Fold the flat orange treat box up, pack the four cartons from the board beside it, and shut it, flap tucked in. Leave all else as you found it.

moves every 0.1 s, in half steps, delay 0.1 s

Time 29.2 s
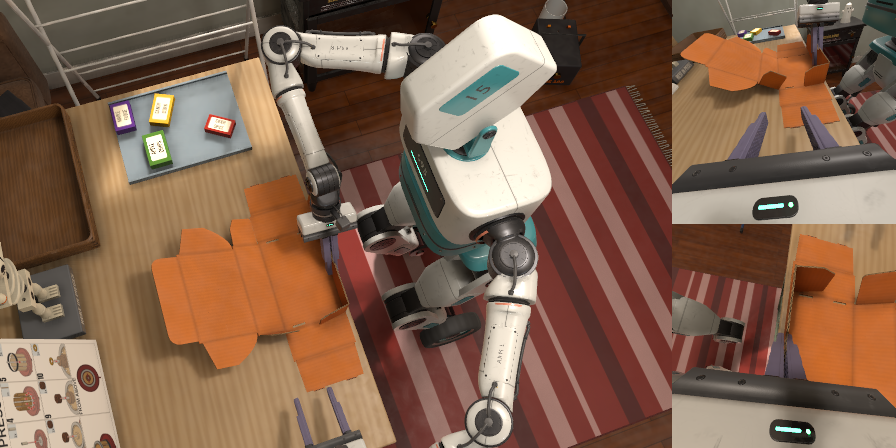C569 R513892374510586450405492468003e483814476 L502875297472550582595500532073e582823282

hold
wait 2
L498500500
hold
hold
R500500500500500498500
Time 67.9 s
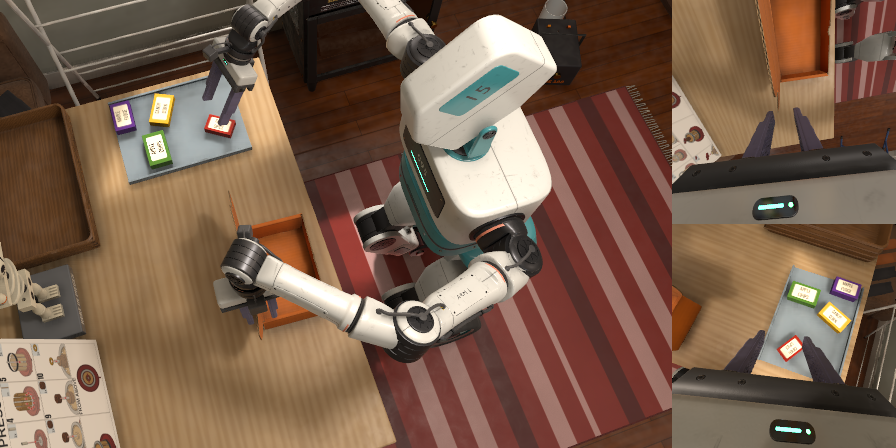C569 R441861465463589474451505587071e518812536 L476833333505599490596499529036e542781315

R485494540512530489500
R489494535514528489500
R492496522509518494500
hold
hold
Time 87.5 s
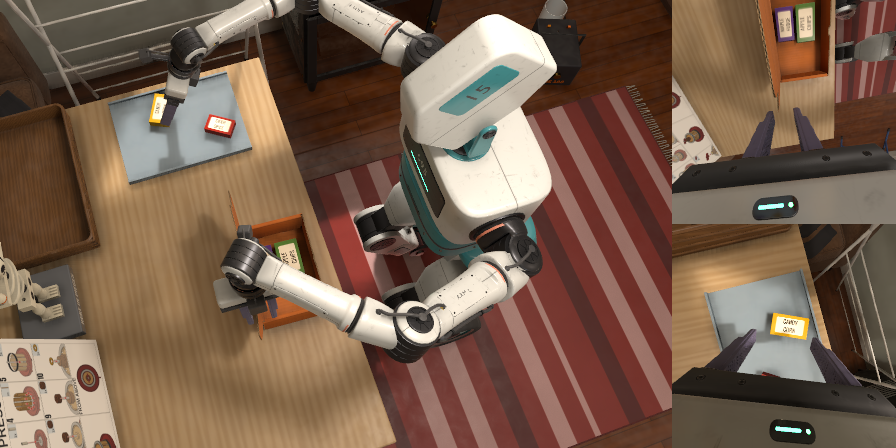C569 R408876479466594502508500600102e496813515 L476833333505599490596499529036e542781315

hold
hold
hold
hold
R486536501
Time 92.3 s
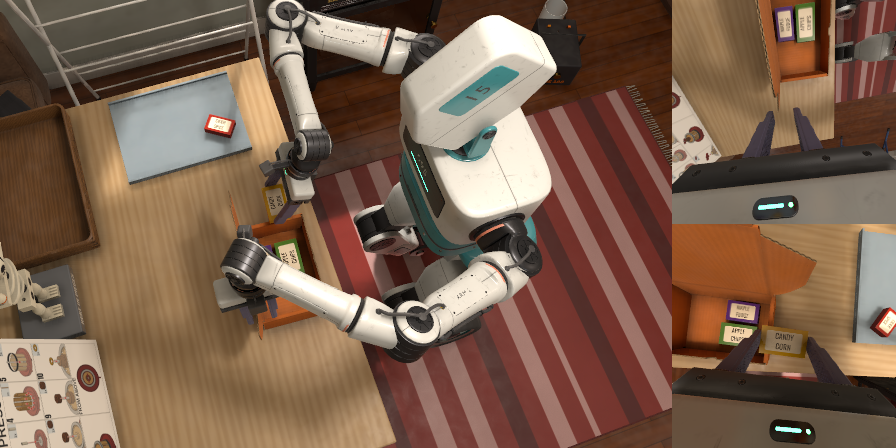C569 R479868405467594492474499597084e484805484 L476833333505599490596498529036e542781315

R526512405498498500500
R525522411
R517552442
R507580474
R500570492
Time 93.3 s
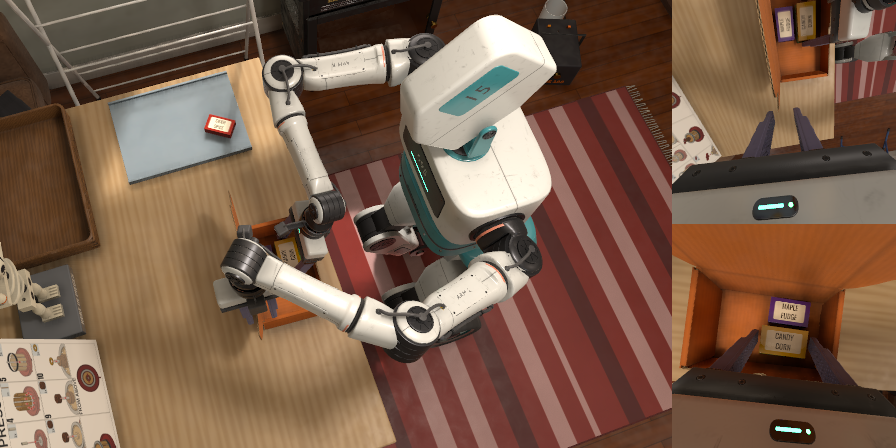C569 R486885381467594491474500597097e484814458 L476833333505599490596498529036e542781315

hold
R499456504500498500500
R496414513500496500500
R488424543500488500500
R478458576502478500497
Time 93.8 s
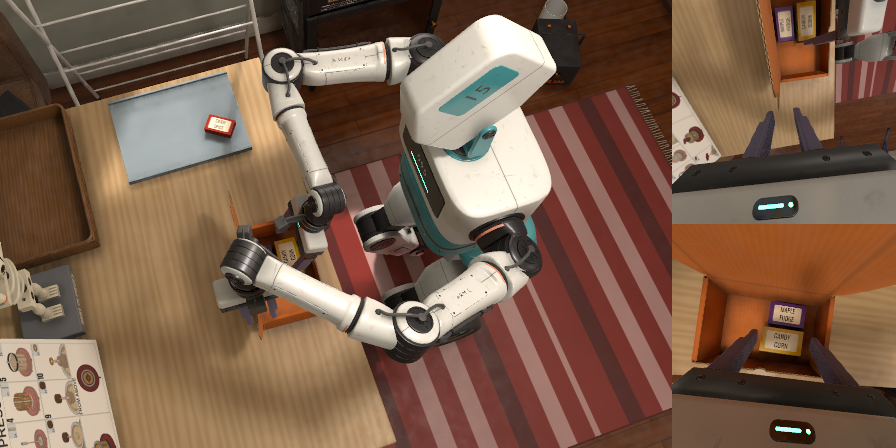C569 R486876382467594490473500596097e484809460 L476833333505599490596498529036e542781315

R472482595502472500500
R473496599500470500500
R473502599500470500500
R469502600502470500500
R462504599502470500500e551504623
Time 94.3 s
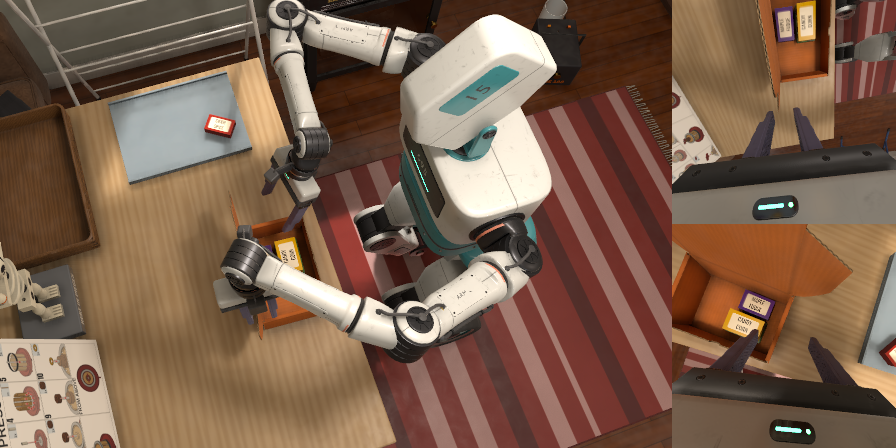C569 R479870406470594482449501586094e486808493 L476833333505599490596498529036e542781315

R458504596502470500500
R453506593502470500497
R448506590502470500500
R446510588502470500500
R444510589500470500500
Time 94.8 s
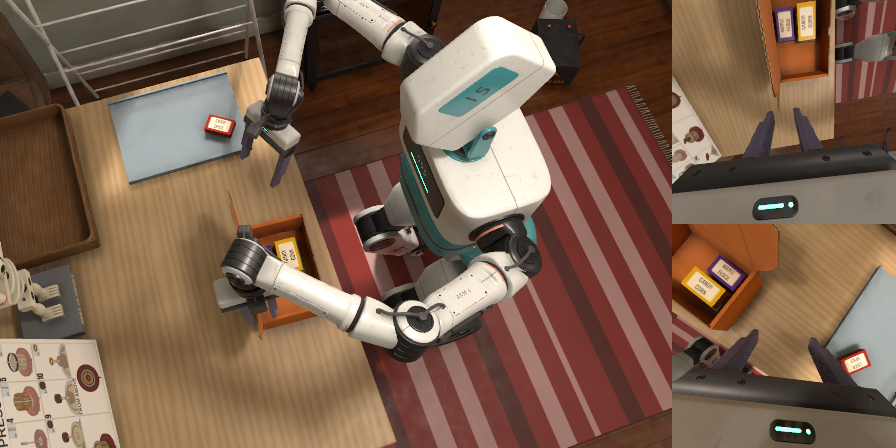C569 R467872433477594475426500568091e502811522 L476833333505599490596499529036e542782315

R442508589500468500500
R444508589500468502500e534502530
R444510587502470502500e524498518
R444510589502470502497e512500510
R444510589500468502500e505504503
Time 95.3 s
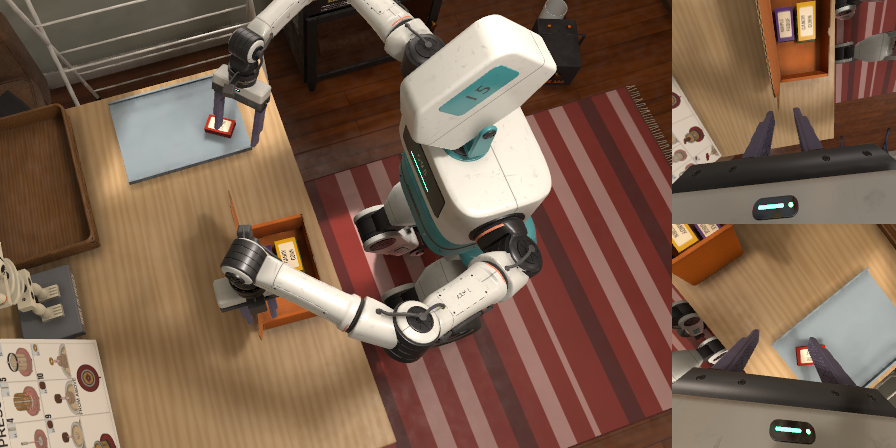C569 R452874457485594469410501544091e513813533 L476833333505599490596499529036e542781315

R447508582500470502500e495502497
R469504551502482502500
R491502516
hold
hold
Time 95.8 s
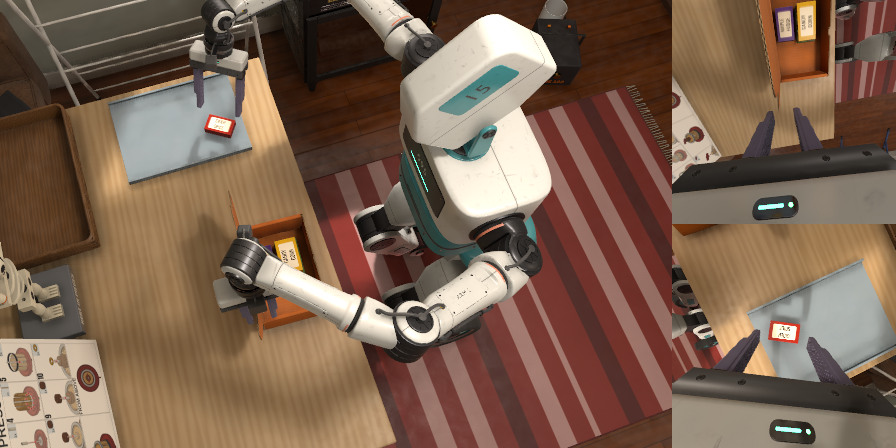C569 R442876474491594466403500525088e513814533 L476833333505599490596498529036e542781315

R500500500500500500500
hold
hold
R495536487
R491570475500498500500
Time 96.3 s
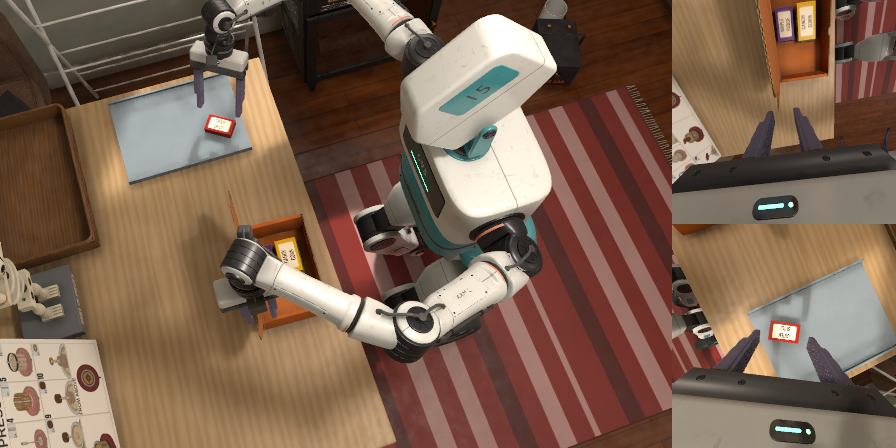C569 R442876474491594467403500525088e513814533 L476833333505599490596498529036e542781315

R493570477
R495548485
R498524492
hold
hold
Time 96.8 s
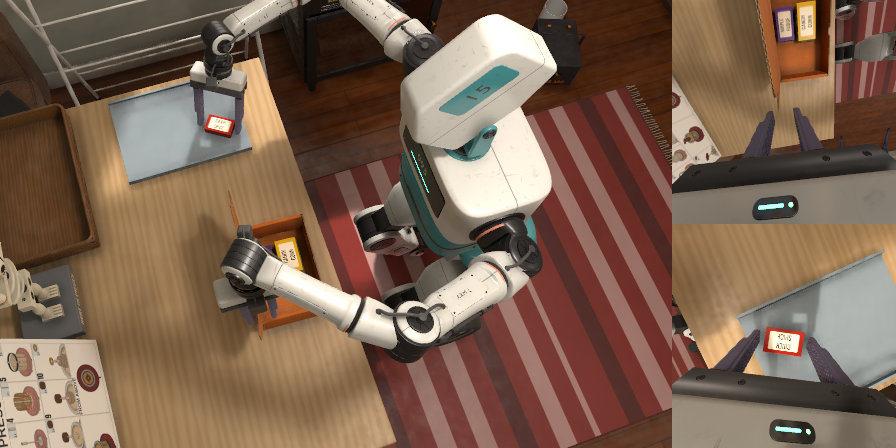C569 R440890469492594467403500524088e510817530 L476833333505599490596498529036e542781315

R500500500500500500479
hold
hold
hold
hold
hold
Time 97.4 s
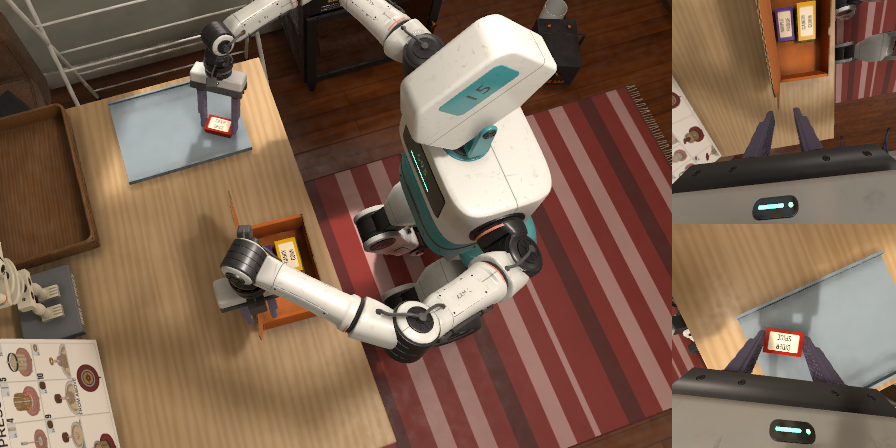C569 R440890469492594467403500524069e510817530 L476833333505599490596498529036e542781315

R500492500
R500460500500500500497
R500432500
R500448500
hold
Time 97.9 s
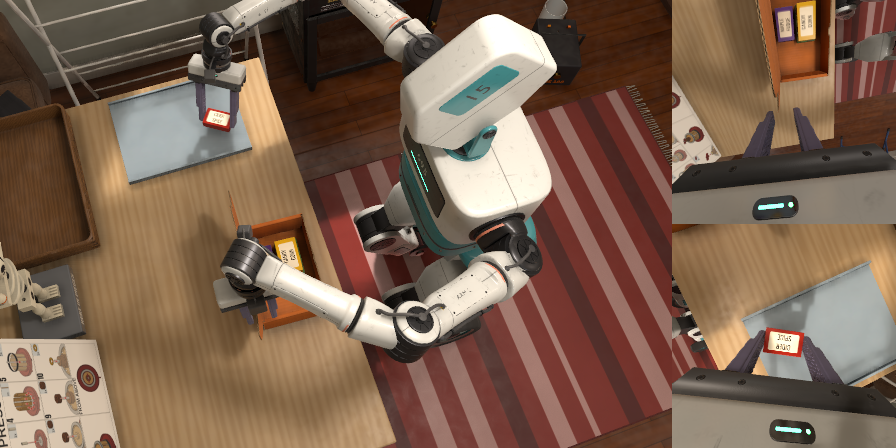C569 R440880469491594466403500524069e510816530 L476833333505599490596498529036e542781315

hold
hold
R513488475500516500500
R527476452500530500500
R534472444500534500500
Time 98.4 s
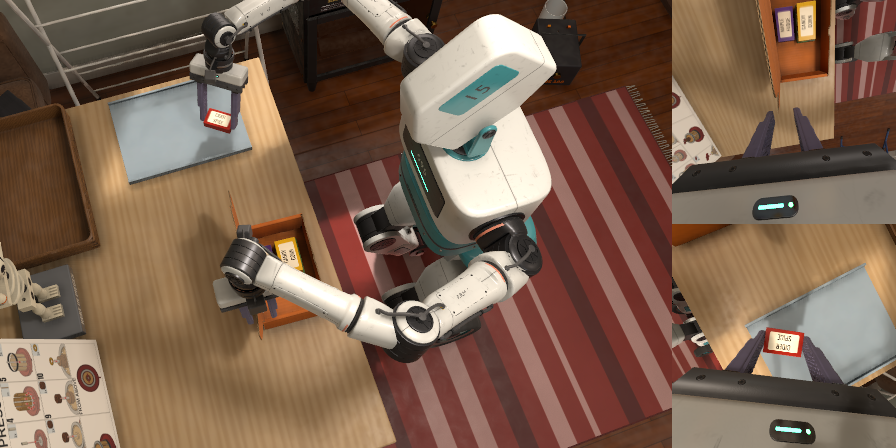C569 R442878465489594467405500532069e511815531 L476833333505599490596498529036e542781315

R532474445500536500500
R532478445500536500500e495488493
R534482444500534500500e490486490
R535486442498534498500
R535488442498536498500
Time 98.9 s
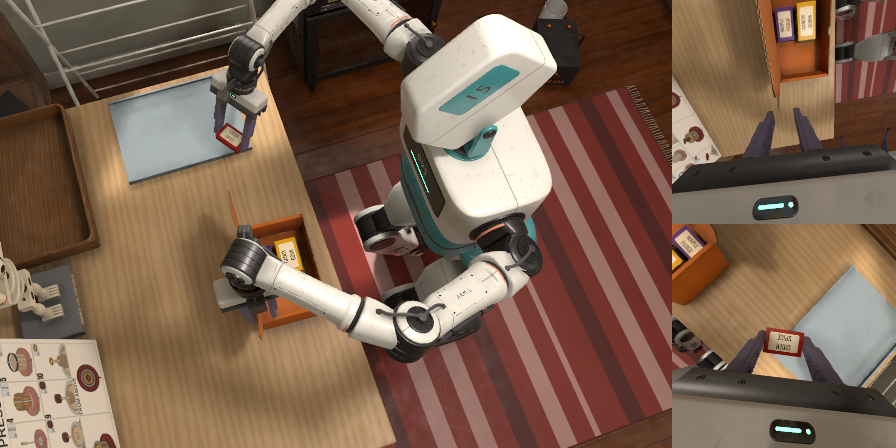C569 R451872450478594473421499561069e510812530 L476833333505599490596498529036e542781315

R535490442500536498500
R536492444500536498500
R535492442500536500500
R535492442500534500500
R536492436500534498500e454482434
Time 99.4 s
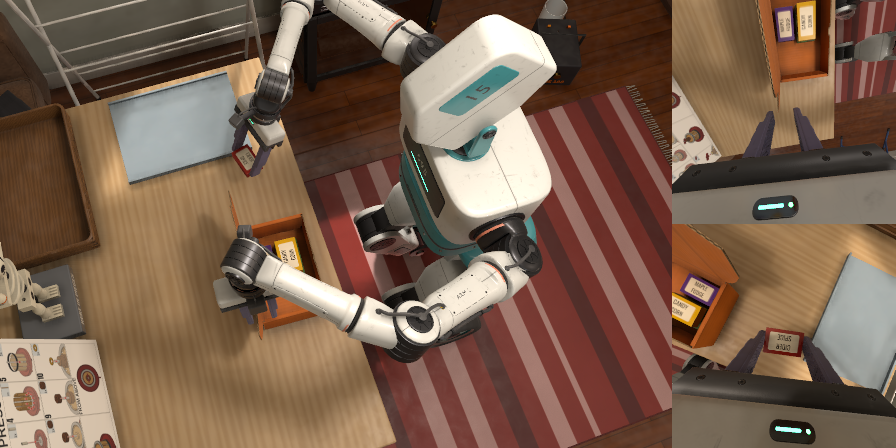C569 R461870434471594482446500584069e501810520 L476833333505599490596498529036e542781315

R537492429500534498500
R533494418500532500500
R529496409498526500500
R521500402498516500500
R511502402500508500500
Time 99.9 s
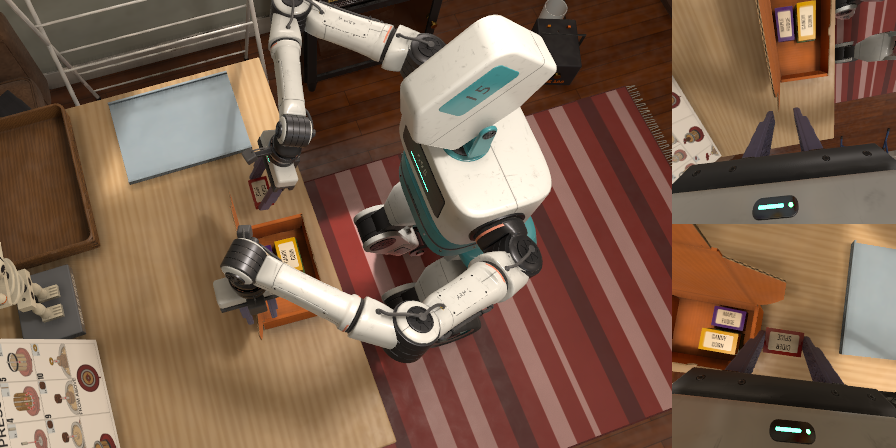C569 R470868411467594490471500596069e487806496 L476833333505599490596498529036e542781315

R505504401500504500500e485492393
R505506399
R503510400
R502522408
R500554439
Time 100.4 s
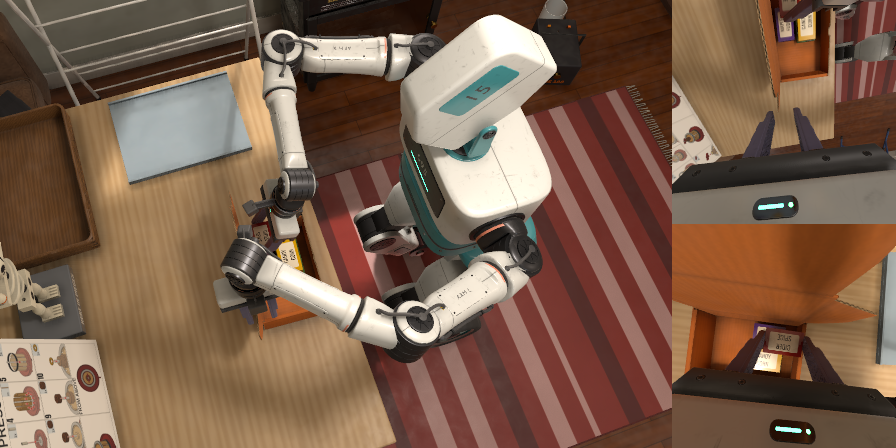C569 R471870384467594492474499597069e483806467 L476833333505599490596499529036e542781315

R501580473
R499570494
R500542500498500500513
R500518500
R500506500
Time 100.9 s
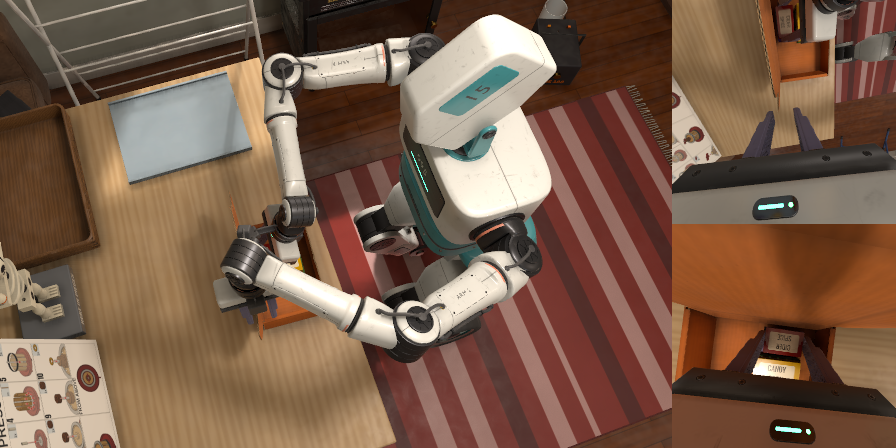C569 R471885378467594491474500597069e484814458 L476833333505599490596498529036e542781315

hold
hold
hold
hold
hold
hold
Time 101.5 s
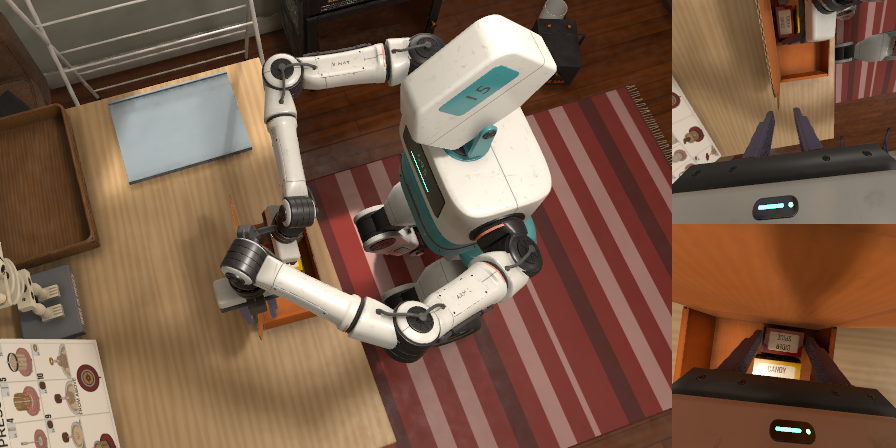C569 R471885378467594491474500597082e484814458 L476833333505599490596498529036e542781315

hold
R500456502
R502416508502496500497
R507414525504484497500
R511434545507474495500
R511452555509470494500
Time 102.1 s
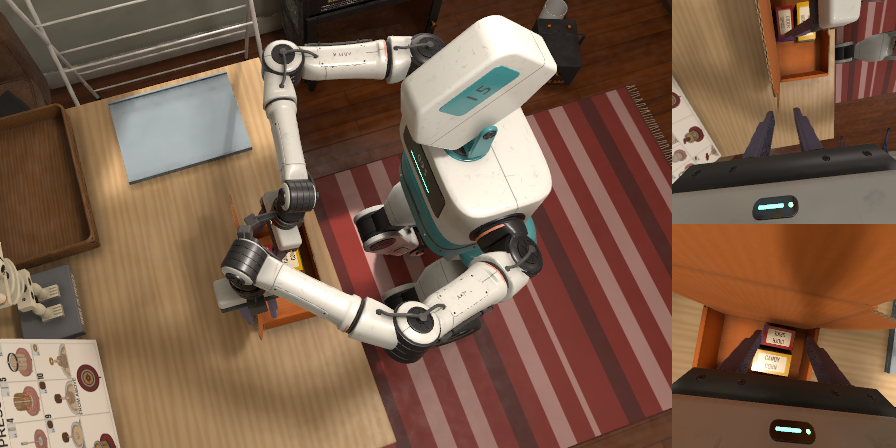C569 R472870382469594490466499594082e484807462 L476833333505599490596498529036e542781315

R513466557511468494500
R513472557511466492500
R513474557511466492487
R513472557511468494500
R513472555511468494496e508484549
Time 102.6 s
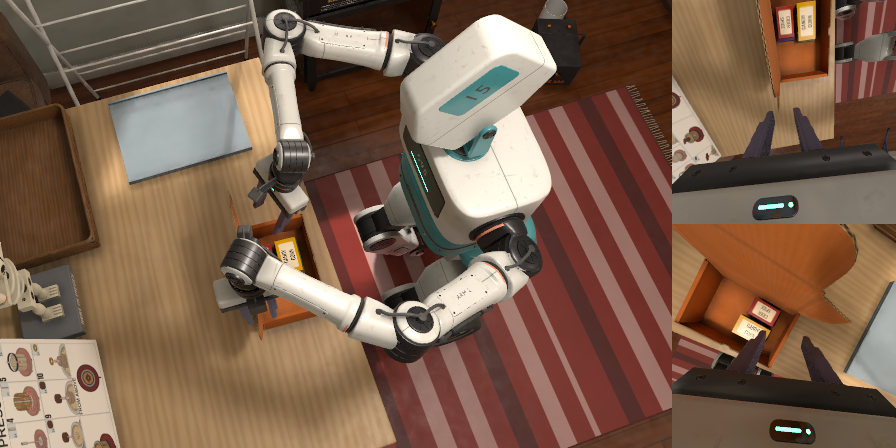C569 R476861398478597490438494578067e484803477 L476833333505599490596498529036e542781315

R510470553511466494500e509484545
R505468548511466494496e509484537
R500466539511468494500e507488527
R492462532511468494497
R486458521509466492500
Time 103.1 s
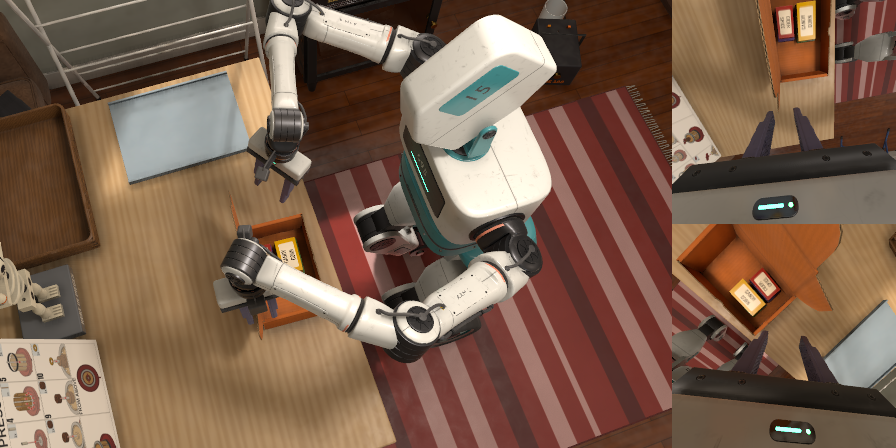C569 R477852410486599493416492554056e486799488 L476833333505599490596498529036e542781315

R480454514509466492496
R474452505511468494500e502472479
R471450498511468496496e506454470
R468452492509466496500e510448467
R466460490509466494496e509456462
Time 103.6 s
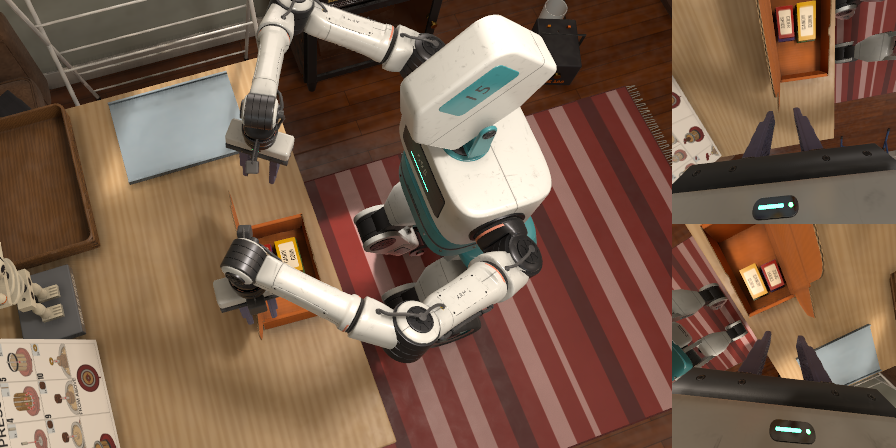C569 R471839413494600499403494524048e487792486 L476833333505599490596499529036e542781315

R466474484509466494500e507464454
R467488476509466496496e504478446
R465502468509466496500e500492439
R464516464509466494496e501498433 L498504500
R466526460509466494500e502506428 L491524498502502498500
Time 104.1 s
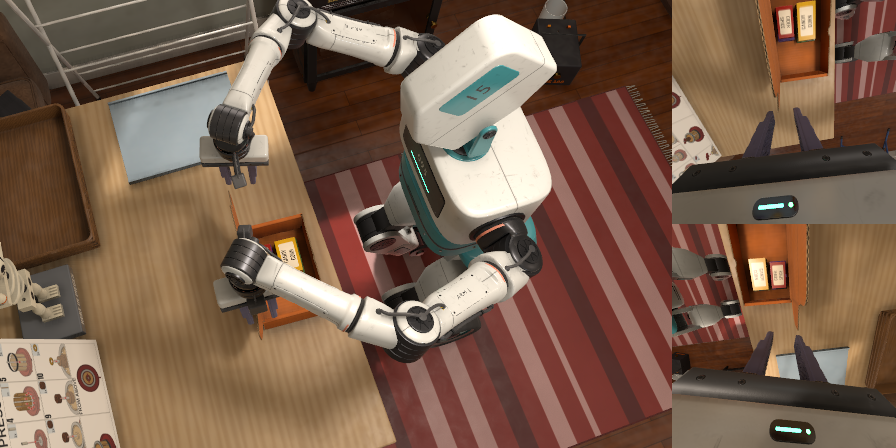C569 R461834406499600507400500492036e489784472 L476833333505599490596499529036e542781315

R468528461507470496500 L485542497501506496500
R481520475506482499500 L489532498
R493506493
hold
L500500500
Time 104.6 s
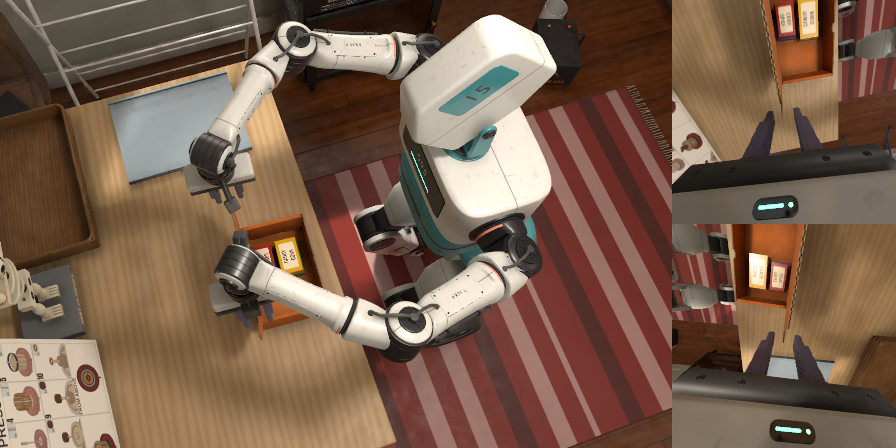C569 R456839400500599512403504474036e489786458 L474839333506599490596496526036e540784315

R500506500498498500493 L500506498500500500492
R500526502 L501528496500502500500
R499550504500500500484 L503550493500504500484
R497562507 L503560493500504500500
R499558506 L501558494500504500500
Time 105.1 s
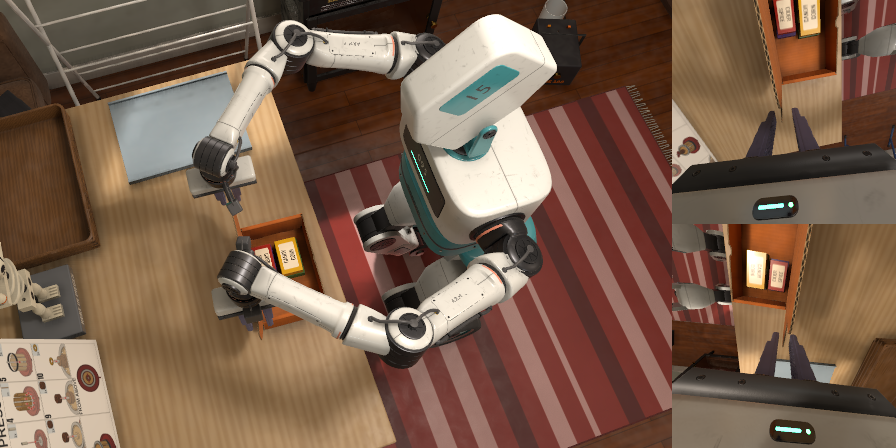C569 R456847401500599512404503474020e488788460 L475846331506599490597497524021e541787313

R501534504 L501536496
hold
R500500500
R500500500500500500480 L500498500500500502480
hold
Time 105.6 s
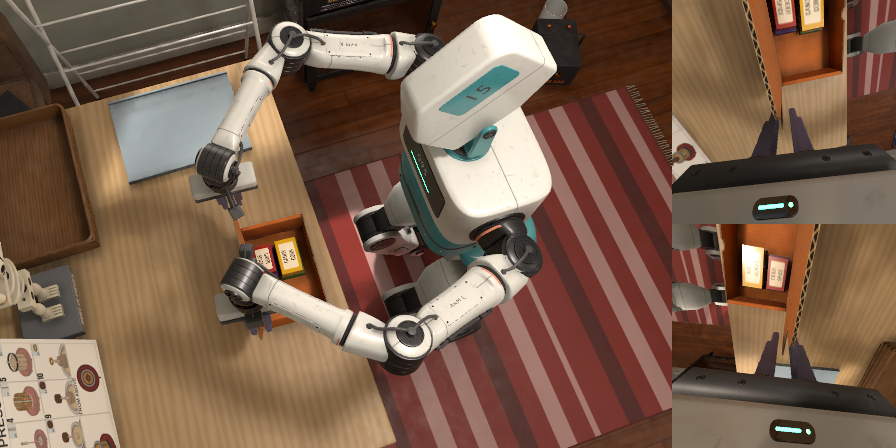C569 R456853401500599512404503474020e487792462 L475853331506599489597497523020e541790311

hold
hold
hold
hold
hold
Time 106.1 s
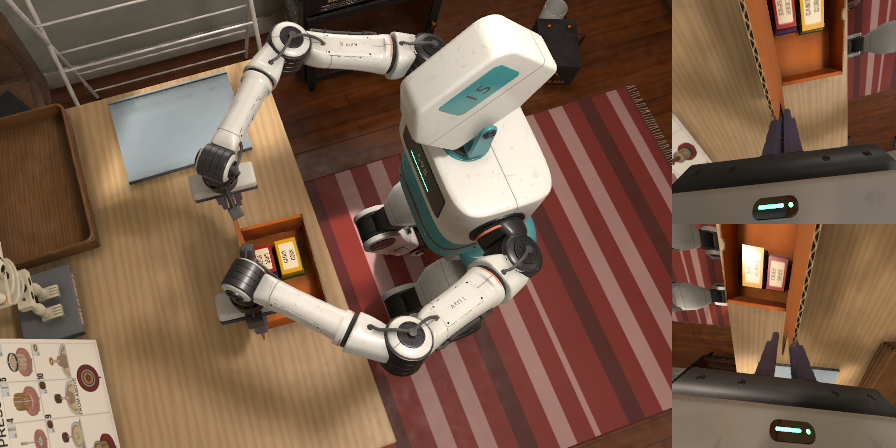C569 R456853401500599512404503474020e486792462 L475853331505599490597497523002e541790310

hold
hold
hold
R500498500500502500500 L500500502500498500500
R506496501500514500500 L507496503500484500500
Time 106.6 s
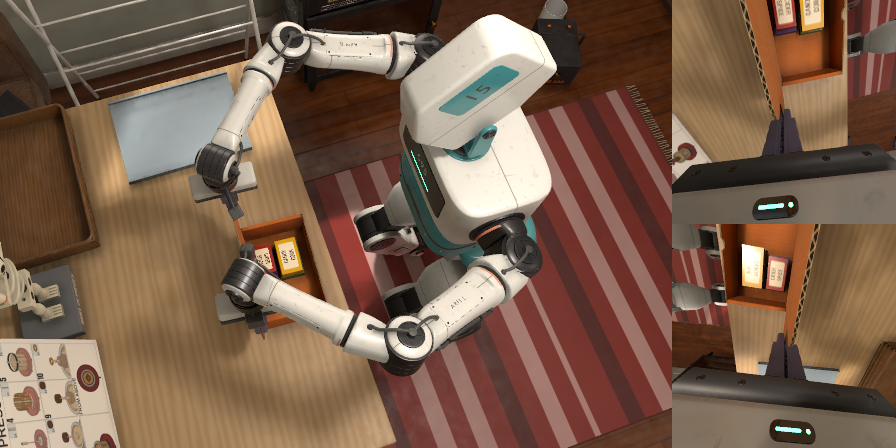C569 R456853401500599512404503474002e486792462 L475853331505599490597497523002e541790310

R511494502500528502500 L511494504500470500500
R511492502500534502500 L509494506500466502500
R507494503500536502500 L506494509498464502500
R503496504498536502500 L502496510498464502500e498488509
R501498504498536502500 L498498513498464502500
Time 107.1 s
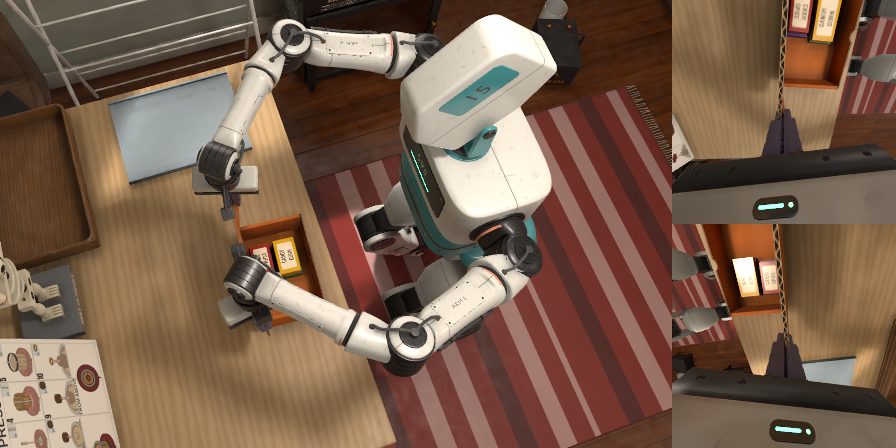C569 R458852402501599512400501501002e487791463 L477851332507599490587499549002e542789310

R498500502499536504500 L494500513499464504500
R496500501499536504500 L494502513501464504500
R498500500498534502500 L495500515501464504500
R498500498498534502500 L493500516501464504500
R498500498497536505500 L491500516501464504500
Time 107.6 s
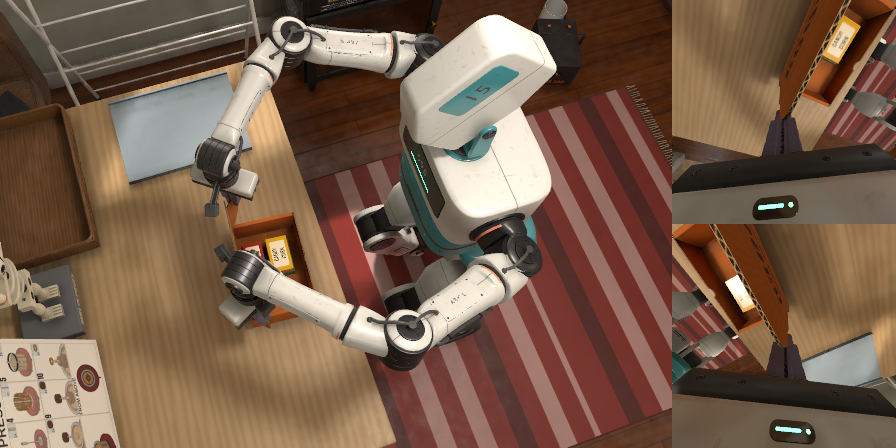C569 R457852403502599510406499534002e487791464 L476852336507599492565502576002e541788312

R497500496497536505500 L491502516501464504500
R495500497496534503500 L493502516501464504500
R495502495496534503500e502492502 L491502516501464504500
R495502495496536503500 L489502516501464504500
R495500495497536505500 L489500518501464506500
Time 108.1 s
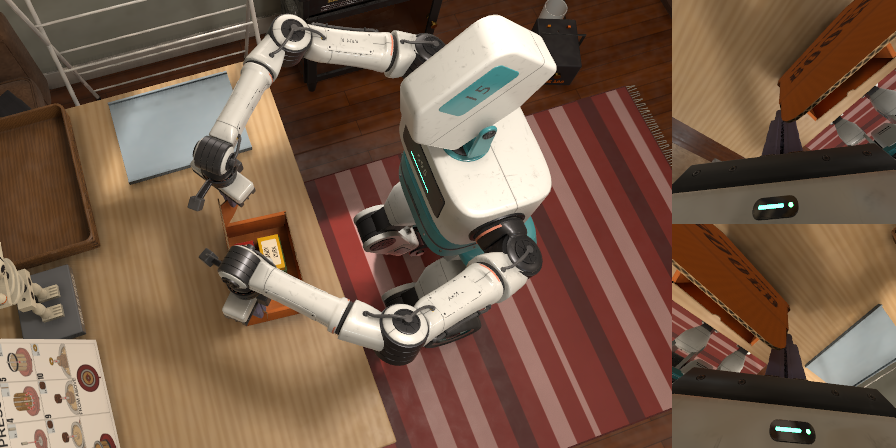C569 R456852402502600507423497563002e487790465 L473852340506600494536503593002e539788315

R493500495497534505500 L487500519501464506500
R493500493496534503500 L487500519501464506500
R493502493495534503500 L485502517503466504500
R493502493495534503500 L485502517503466505500
R495502493495534505500 L489504518502466508500
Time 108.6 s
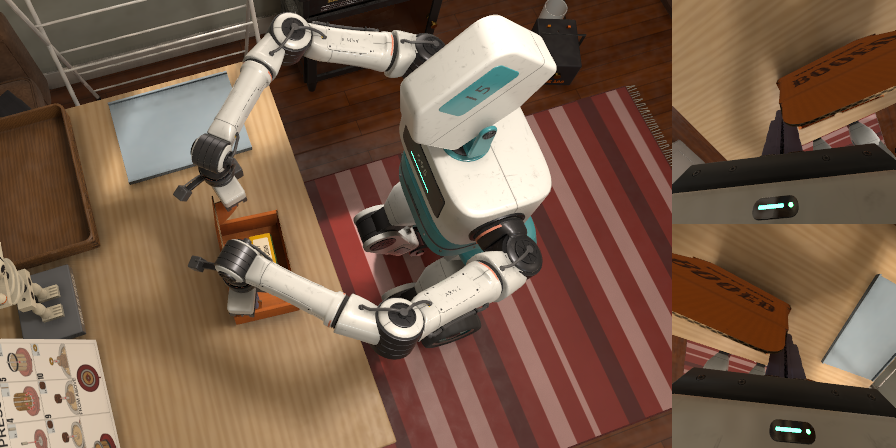C569 R455853401501600504448497585002e487789466 L470852345503600498502502600002e537787317

R496504493494534509500 L491504518500466510500
R501504494492532512500 L493504518501466514500
R503506493491528514500 L497506515501470516500e519484484
R510512498490518520500 L506512511498482523500
R517516503489506529500 L516516507493492528500
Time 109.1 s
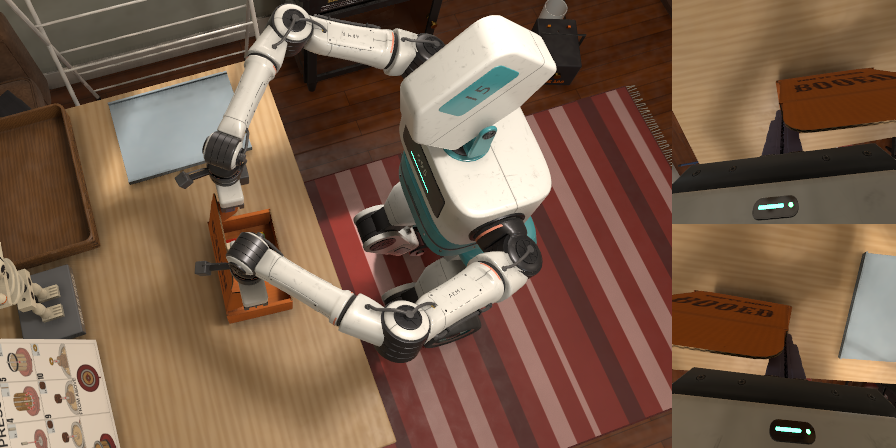C569 R454854399491600498475500597002e487788470 L468854349491600498472500596002e539785316

R522518506490500531500 L522518506490498531500
R522522506492500530500 L522520506490500531500
R522526506492500530500 L519524504491500528500
R520528506491500528500 L519526504491500528500
R518528507491500528500e504494509 L519528504491500528500
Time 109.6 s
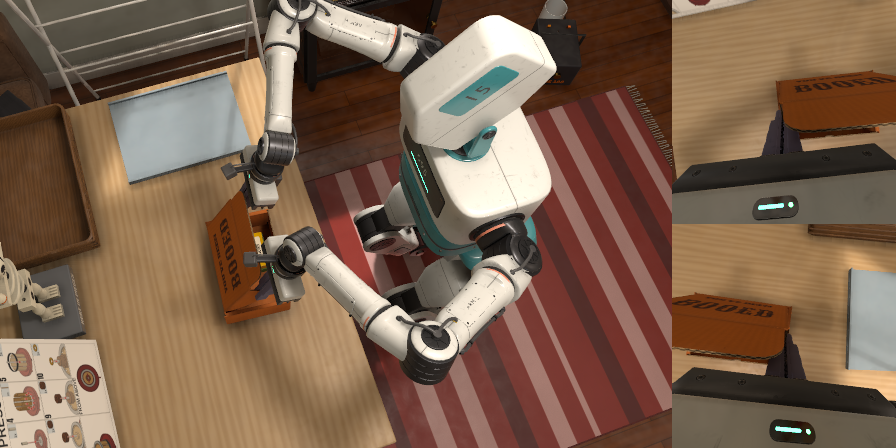C569 R460860401461592489475501597002e489785481 L473860351461592490471499596002e550781306

R515528505492500530500 L515528505491500528500
R513530504492500530500 L513528504492498530500
R513532504490502531500 L511530502492498530500
R511532504492502530500 L509530502491500528500e482520503
R509528502491500528500 L507526503491500528500e477526507
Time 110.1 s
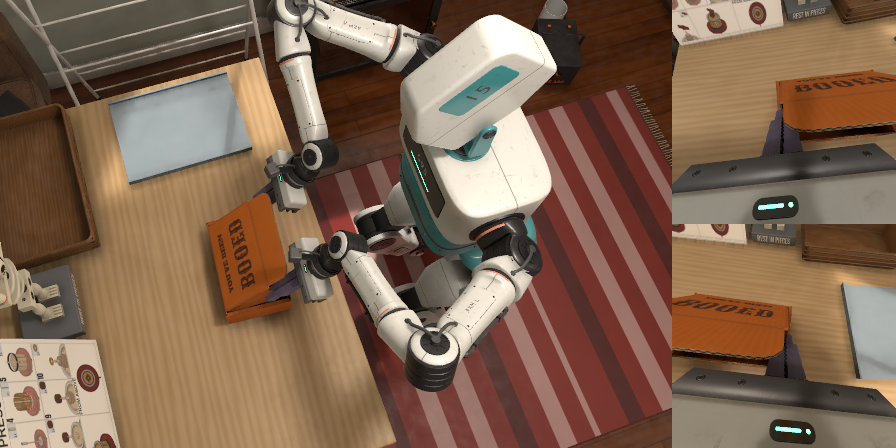C569 R464868402437575483475502597002e488786481 L477868352436575483472498596002e551783303

R504518501493500518500 L504516501495498517500e483520505
L500504502
L498498500
hold
L498500500500500500514
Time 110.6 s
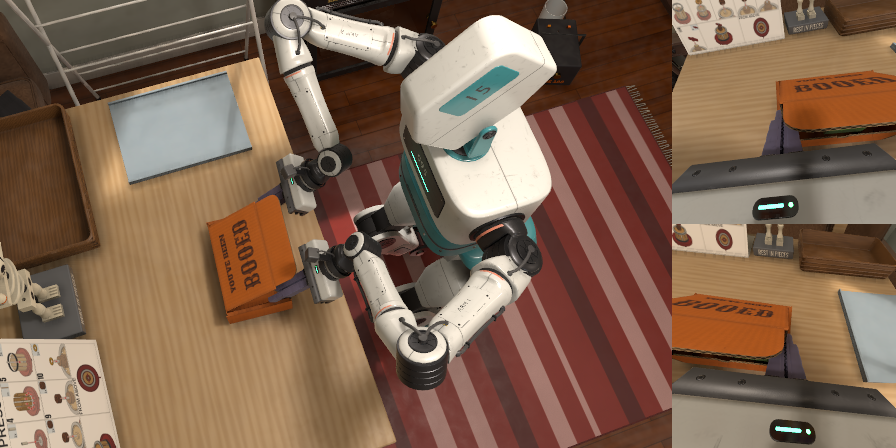C569 R464871402429567480475502597002e487790477 L478871352429567480472498596002e548787305

hold
R500500498 L500500500
hold
L506498501
L540492508
L572486512e513486493
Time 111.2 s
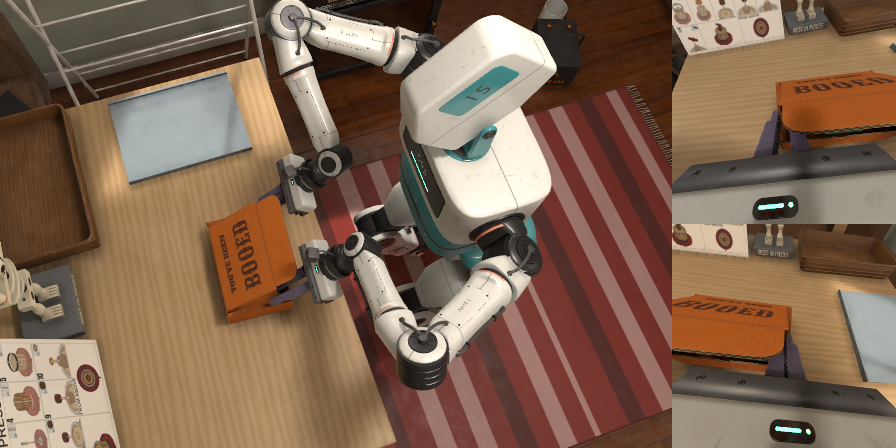C569 R464871402429567480475502597002e487790477 L479871352429567480472498596016e548787304

L563488490e529486480
L537490460500500498500e551492461
L518482447497508495500e577494448
L506470450492516491496e590504441
L502468467489522488500e579510454
